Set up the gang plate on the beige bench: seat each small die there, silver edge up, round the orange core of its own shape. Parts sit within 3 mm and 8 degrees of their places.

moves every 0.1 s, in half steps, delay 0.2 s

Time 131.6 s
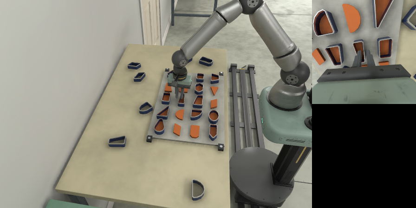C544 R518715490500600500404500528014e590605507

R435498492500524500500e456534496
R423500492500528500500
R417502492500532500500
R415502490500532502500
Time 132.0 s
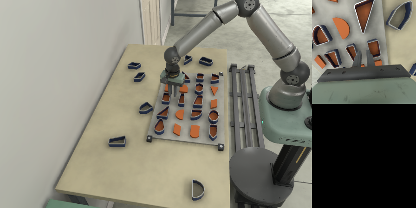C544 R506713489500600500409500542014e581611505

R417500492500532502500
R417500494500532500500
R421504493500530500500
R431508493500526502500
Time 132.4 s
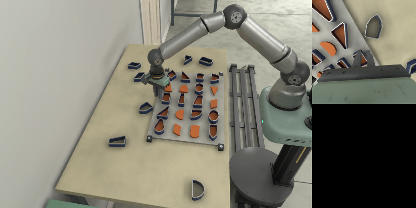C544 R487713487500600500423500564014e569624500

R448510494500520502500
R467516496500512502500
R481516498500506502500
R492512502
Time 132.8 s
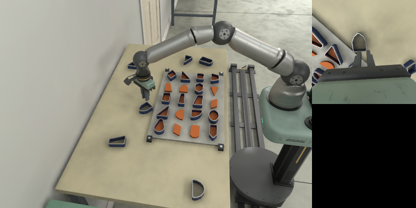C544 R474715485500600500435501576014e561636494

R498508500
R500502500500500500500
R500500500
hold
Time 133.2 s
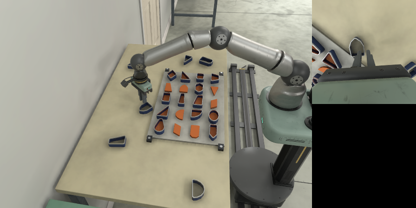C544 R472717485500600500437500577014e560638494

hold
R500520500
R500538500
R500538500
R500524500
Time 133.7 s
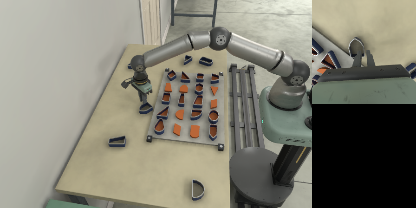C544 R472721485500600500437500578014e559640494

R500512500
hold
hold
R500500500500500500486
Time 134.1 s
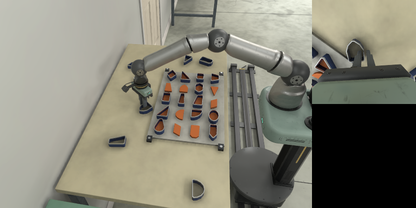C544 R472725485500600500437500578014e559641494

hold
hold
hold
R500496500
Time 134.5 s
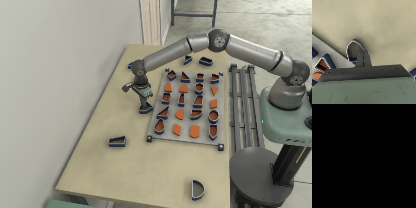C544 R472725485500600500437500578001e559641494

R500482500
R500464500
R507452503500508500500
R516450507500516500500
R525456515500526500500
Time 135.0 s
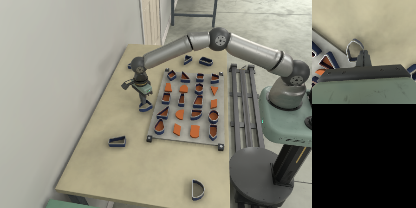C544 R472719485500600500437500578001e559639494

R532468520500534500500
R537484521500538498500
R538496519500538498500
R538500517500536500500e527466513
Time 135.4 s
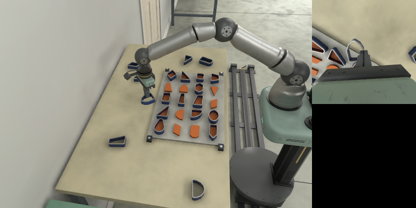C544 R478711489500600500456500590001e564629496

R536498518500536500500e527468513
R536498518500538500500
R536500518500538500500
R536500516500536500500
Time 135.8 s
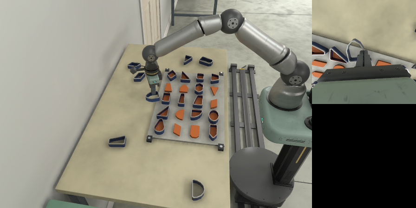C544 R488711493500600500487500599001e572620498

R536500516500536498500
R535498514500538498500
R535498514500538500500
R535500514500536500500
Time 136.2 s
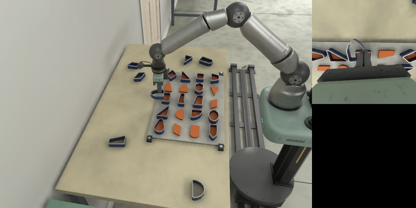C544 R495711497500600500516500599001e577613498

R535500514500536500500
R533500512500536500500
R533500512500538500500
R533498512500538500500
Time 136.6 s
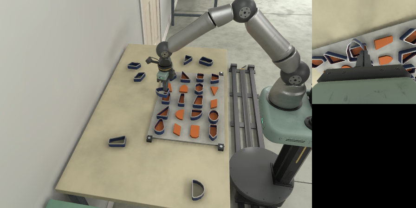C544 R502711499500600500540500592001e581609497

R533498512500536500500
R532500510500536500500
R532500510500538498500
R531500512500538500500
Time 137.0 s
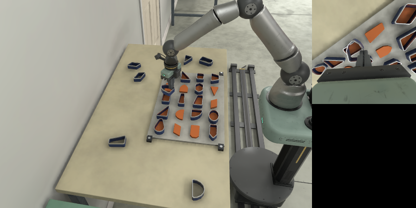C544 R510711502500600500567500574001e586604495

R529498513500536500500
R531498510500536500500
R528500509500538500500
R529500511500538500500
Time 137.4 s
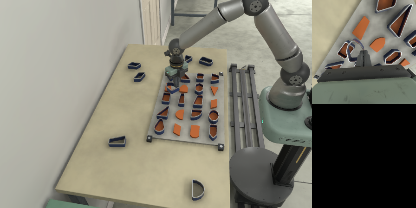C544 R517711505500600500585500552001e590600494

R529500511500536500500
R529498511500536500500
R526500509500538500500
R524500510500538500500
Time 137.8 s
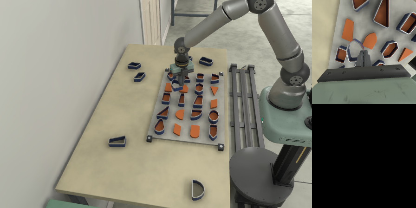C544 R523711507500600500596500529001e593598492

R525500512500536500500
R527508511500536500500
R525516512500536500500
R518522507500528500500
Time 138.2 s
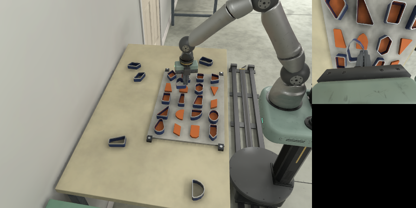C544 R529712510500600500600500496001e596596490

R509524504500516500500
R505518503500508500500
R502510502
R502504500
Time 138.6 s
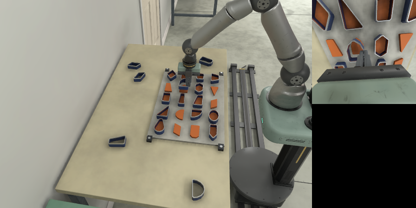C544 R532717511500600500598500482001e595596490

R500502500
hold
hold
R500508498
R500516498
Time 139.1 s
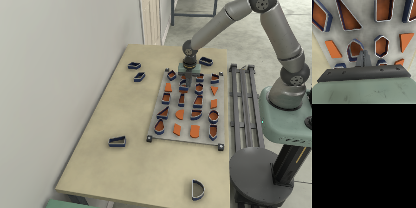C544 R532717511500600500598500481001e595597490

R500518498
R500516500
R500512500e494506509
R500510500
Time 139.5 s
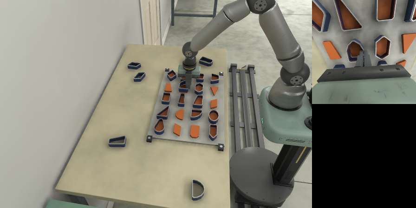C544 R532720511500600500598500481001e593598491

R500506500
hold
hold
R500502500500500500514
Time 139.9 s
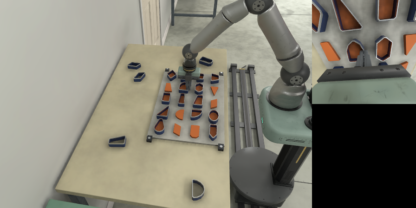C544 R532722511500600500598500481001e592599492

hold
hold
hold
R500496500
R500478500
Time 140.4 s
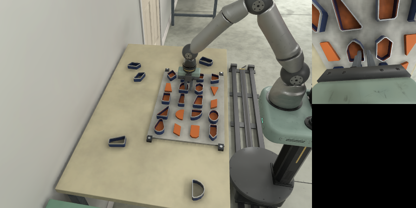C544 R532722510500600500598500481015e592599492

R500460502
R500456512
R499464527
R501480549
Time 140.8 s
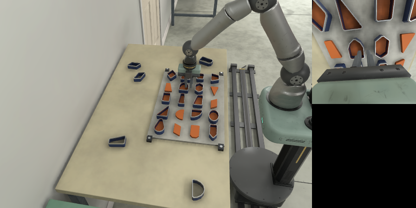C544 R532715512500600500598500482015e596596491

R503494567
R502500583500502500500
R502500593
R502500597
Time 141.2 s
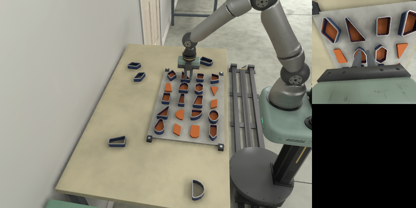C544 R532713523500600500598500481015e596596495

R502500597500502500500
R504502597
R502500597
R502500595500502500500
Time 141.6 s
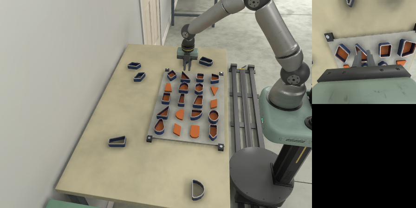C544 R533713547500600500598500480015e594601506

R502500595
R502500597
R504502595502502500500e496536554
R504504585
